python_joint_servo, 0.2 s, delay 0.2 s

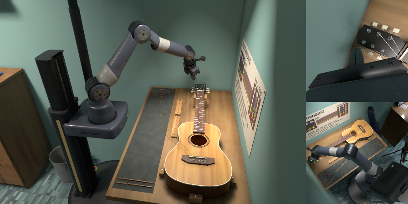R joints -36 50 65 18 45 -12, 544 412 119, 17 39 -91, 62 -75 -21, 1. Torso joints 527. Base. Camera 569 -975 816, -18 82 -54, 98 19 -4
arm.servo_j([-0.629, 0.869, 1.134, 0.313, 0.779, -0.206])
arm.gripper.move(0.001)
torso.move(0.527)
base.move(0.000, 0.000, 0.000)

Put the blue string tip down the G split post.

arm.servo_j([-0.667, 0.882, 1.106, 0.035, 0.658, -0.243])
arm.gripper.move(0.000)
